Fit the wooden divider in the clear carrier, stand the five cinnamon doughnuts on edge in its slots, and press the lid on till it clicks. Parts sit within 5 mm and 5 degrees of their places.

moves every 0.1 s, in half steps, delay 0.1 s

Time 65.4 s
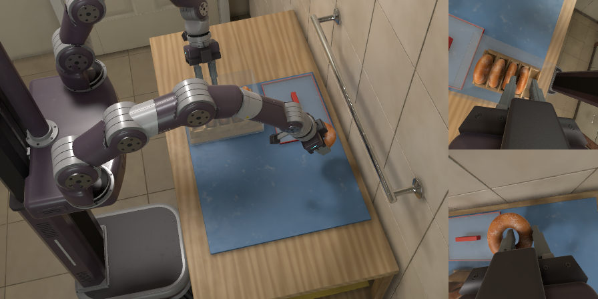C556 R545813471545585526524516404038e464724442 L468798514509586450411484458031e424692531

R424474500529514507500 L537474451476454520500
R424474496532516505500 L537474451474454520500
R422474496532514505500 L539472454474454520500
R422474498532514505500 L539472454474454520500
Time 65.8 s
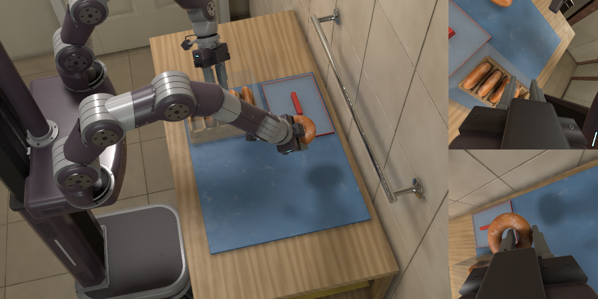C556 R531808470546580538514535407038e456716438 L475794505514579441430465438031e426692529

R424476500530514505500 L539474454476454520500
R426476501530514505500e444480480 L541474456476452520500
R426474501532514505500 L541472456476452518500
R430474501530512505500 L538472458476456518500
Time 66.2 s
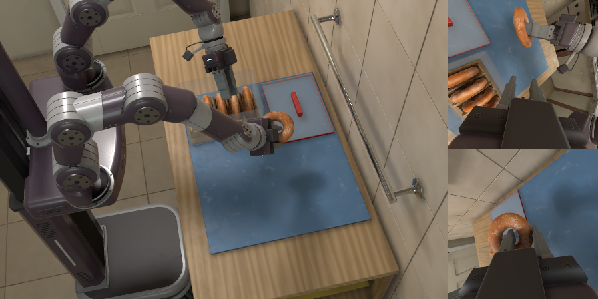C556 R513802470549570551502558418037e439710432 L485788494525571434465443426031e428692525

R438478500526510505500 L534476461478460516500
R448482499522508504497 L529480469481464514500
R462486500516506502500 L522484476485472511500
R474490501510504501500 L516488483489482507500
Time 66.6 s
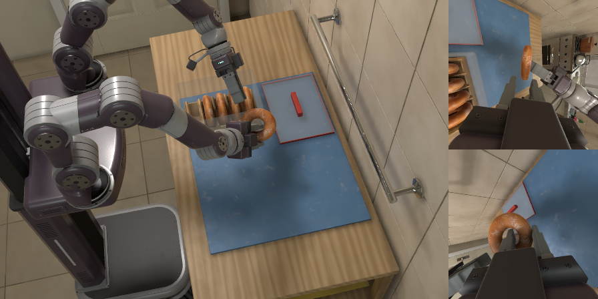C556 R503799470551563558496569428037e431708430 L491784488534566433490432428031e428692522

R488494503506502501500
R496498502
hold
hold
